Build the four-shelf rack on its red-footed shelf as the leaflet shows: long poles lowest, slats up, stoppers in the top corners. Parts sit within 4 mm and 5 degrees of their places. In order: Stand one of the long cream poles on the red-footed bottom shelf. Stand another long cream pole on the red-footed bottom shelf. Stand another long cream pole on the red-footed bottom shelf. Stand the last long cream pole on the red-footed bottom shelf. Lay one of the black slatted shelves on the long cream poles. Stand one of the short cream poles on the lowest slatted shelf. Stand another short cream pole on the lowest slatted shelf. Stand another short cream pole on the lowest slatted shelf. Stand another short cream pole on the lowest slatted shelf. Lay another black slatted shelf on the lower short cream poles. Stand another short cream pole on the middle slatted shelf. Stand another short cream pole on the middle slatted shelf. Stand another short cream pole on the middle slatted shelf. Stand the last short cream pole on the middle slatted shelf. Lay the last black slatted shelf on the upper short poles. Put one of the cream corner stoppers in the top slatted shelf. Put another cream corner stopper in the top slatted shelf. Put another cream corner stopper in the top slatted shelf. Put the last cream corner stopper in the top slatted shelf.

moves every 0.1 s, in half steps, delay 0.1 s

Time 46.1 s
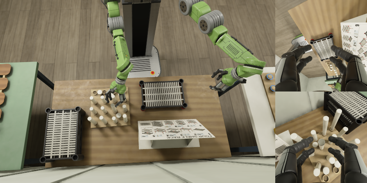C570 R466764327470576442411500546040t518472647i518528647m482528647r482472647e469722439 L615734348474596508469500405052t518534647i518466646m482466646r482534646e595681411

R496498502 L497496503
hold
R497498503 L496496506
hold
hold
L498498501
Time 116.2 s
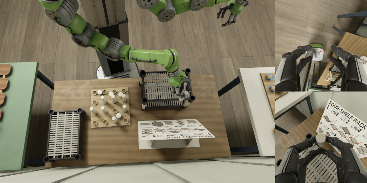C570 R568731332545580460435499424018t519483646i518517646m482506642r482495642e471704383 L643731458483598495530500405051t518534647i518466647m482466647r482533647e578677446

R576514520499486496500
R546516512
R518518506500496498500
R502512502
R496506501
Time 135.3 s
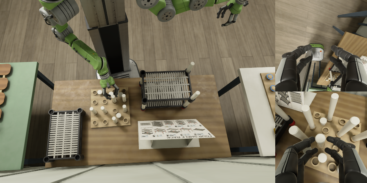C570 R460789345524579444409500460029t518477647i518522647m482516647r482484647e386727429 L643731458483598495530500405051t518534647i518466647m482466647r482533647e579677446

Rt500505500i500496501m500501501r500500501
R500496500t500510497i500487496m500491497r500509497
R498478500t500522490i500468484m500471484r500528484
R498456498t500528485i500460475m500463475r500536475
R501428494t500523488i500465480m500474483r500526483
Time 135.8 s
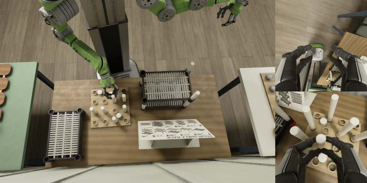C570 R460787346525579444409500460019t518483646i518517646m482506643r482495643e386727429 L643731458483598495530500405051t518534647i518466647m482466647r482533647e579677446

R508408488500498500500t500523489i500467482m500475485r500525485
R522400481t500522490i500468484m500476487r500524487
R539402475500498500500t500521490i500469484m500477487r500523487
R557408471500496500500t500520491i500470485m500478487r500522487
R570418472t500519492i500471486m500479488r500521488
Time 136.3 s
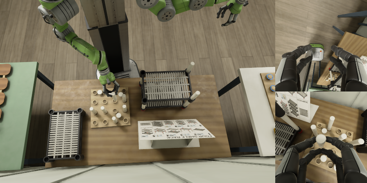C570 R466762341526579444409500458018t518483646i518517646m482505643r482495643e393727423 L643731458483598495530500405051t518534647i518466647m482466647r482533647e579677446

R578424474500496500500i500472487m500480489r500520489
R583430479500494500500t500518492i500473487
R588436482i500474488m500481490r500519490
R593440485500496498500t500517493m500482490r500518490
R595444487500496498500i500475489r500518491
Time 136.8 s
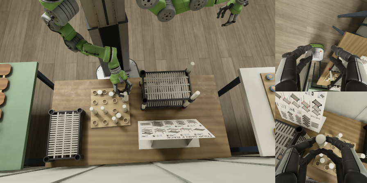C570 R488744335527579445411499455018t518483646i518517646m482505644r482495644e414727405 L643731458483598495530500405051t518534647i518466647m482466647r482533647e579677446

R594450489t500516493m500483491r500517491
R586460491502496500500i500476489
R572472494
R547490498500498498500t500516494i500476490m500484492r500516492
R520506499
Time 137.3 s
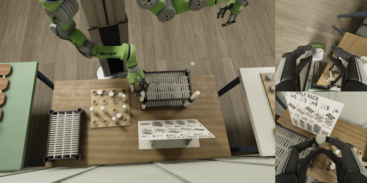C570 R511734332529579447412500452018t518483646i518517646m482505644r482495644e433723396 L644731458483598495530500405051t518534647i518466647m482466647r482533647e578677446

R502508502i500477490
Rt500515494
Ri500478491m500485493r500515493
Rt500514494i500479491m500486493r500514493
R498500500i500480492m500487494r500513494
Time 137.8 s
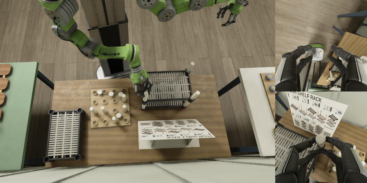C570 R512735333529579446412500452019t518482646i518517646m482505644r482495644e433723396 L643731458483598495530500405051t518534647i518466647m482466647r482533647e578677446

R498506500t500513495i500481492m500488494
R498512498r500512494
R498520498
R498526500i500482493
R498526500t500512495m500489494r500511494
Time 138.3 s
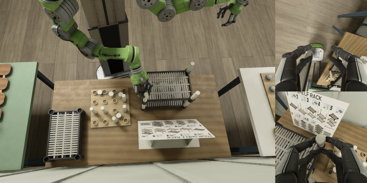C570 R513739332529579446412500452019t518482646i518517646m482505644r482494644e432725396 L643731458483598495530500405051t518534647i518466647m482466647r482533647e578677446

R496524499
R496514499
hold
Rt500514494i500480491m500487493r500513493
Ri500479491m500486493r500514493
R498502500t500511496i500483494m500489495r500511495
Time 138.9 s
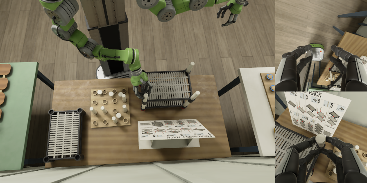C570 R512743332530579446412500452019t519482646i518517646m482505644r482494644e431726397 L643731458483598495530500405051t518534647i518466647m482466647r482533647e578677446

Rt500504499i500494499m500496499r500504499
Rt500499500i500501500m500501500r500499500
Rt500499500i500501500m500501500r500499500
Rt500498500i500502500m500502500r500498500
Rt500498500i500502500m500502500r500498500
R498496500t500494500i500506500m500508500r500492500
R498476500t500489500i500511500m500518501r500482501
R496456501t500485500i500516500m500524502r500476502
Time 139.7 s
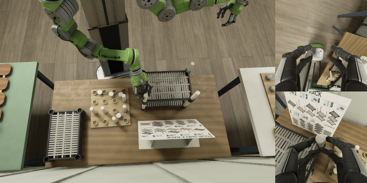C570 R512743332529579446412500452029t519477647i518522646m482511645r482489644e431725397 L643731458483598495530500405051t518534647i518466647m482466647r482533647e578677446

R494452501t500487500i500514500m500522502r500478502
R486460501t500493500i500508500m500515501
R458470497500504500500t500498500
R429480494500506500500t500503500i500497500m500496500r500504500
R404498493498512500500t500505500i500495500m500495500r500505500
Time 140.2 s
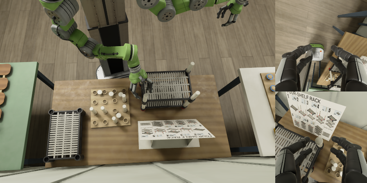C570 R509733332529579446412500453058t519463647i518536647m482535647r482465647e431723396 L644731458483598495530500405051t518534647i518466647m482466647r482533647e578677446

R392512492498520500500t500505500
R388528493498526500500t500505500i500495500m500496500r500504500
R392538492500528500500t500502500i500499500m500499500r500501500
R395546491500532502500t500508498i500489497m500488497r500512497
R397552490498534502500t500502500i500498500m500498500r500502500
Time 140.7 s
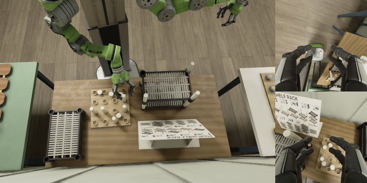C570 R483737329520578441405501468046t519469647i518531647m482530647r482470647e415726405 L643731458483598495530500405051t518534647i518466647m482466647r482533647e579676446

R400558492498534502500t500507499i500491498m500491498r500509498
R402562491500534500500t500499501i500502501m500504501r500496501
R404564493500532500500i500502501
R406568493500530502500
R408570492500526502500
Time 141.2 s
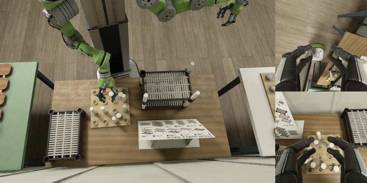C570 R457752327502578438400501497037t519473646i518526646m482525646r482475646e403728417 L643731458483598495530500405051t518534647i518466647m482466647r482533647e579676446

R410574492500524502500
R414574491500516500500
R418574492500510500500
R433564495
R454548498
